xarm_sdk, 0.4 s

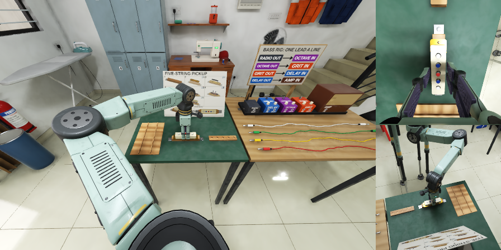R 721 -77 45, 0 0 -100, -99 14 0, 37. Base. Camera 239 -13 549, 73 -12 -67, -16 -99 0
arm.set_servo_cartesian([720.5, -77.2, 44.8, -180.0, -0.1, -98.2])
arm.set_gripper_position(260)
base.move(0.0, 0.0, 0.0)

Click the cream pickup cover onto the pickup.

arm.set_servo_cartesian([716.4, -76.4, 87.5, -172.9, -0.2, -98.2])
arm.set_gripper_position(423)
base.move(-0.1, 0.0, 0.0)
